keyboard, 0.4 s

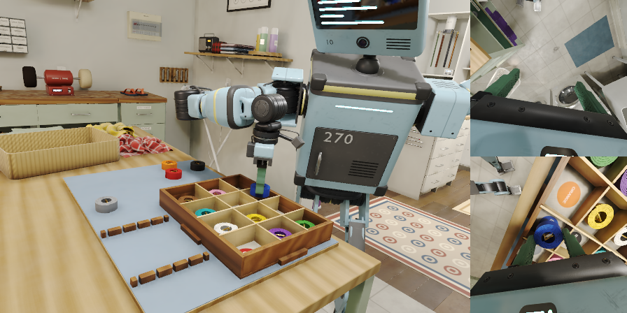R 93 314 798, 0 100 0, -13 0 -99, 53. L 705 55 672, 0 100 0, 99 0 -17, 110. Base. Camera 1278, 2 29 96, 100 -8 0

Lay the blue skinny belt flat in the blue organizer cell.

R> f36 s1 x9
